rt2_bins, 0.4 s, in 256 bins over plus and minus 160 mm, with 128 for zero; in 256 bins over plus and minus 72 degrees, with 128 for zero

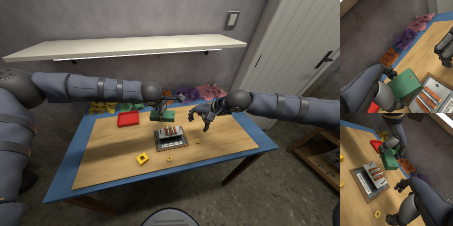R 486 -149 147, 0 1 -100, 82 58 0, 68, tips 15 5 124, 24 88 125, 7 88 125, -10 40 66, -21 39 59. L 552 20 152, -1 0 -100, -99 13 1, 53, tips 15 -11 124, 24 -79 125, 6 -79 125, -10 -42 56, -22 -41 51. Base. Head -2 43. Camera 133 -4 557, 73 -2 -69, -3 -100 0

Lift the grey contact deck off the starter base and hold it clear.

0 136 196 133 128 128 99 73 128 128 128 128 128 128 128 128 128 128 128 128 128 128 128 164 156 109 128 128 102 154 128 128 128 128 128 128 128 128 128 128 128 128 128 128 128 128 128 128 128 128
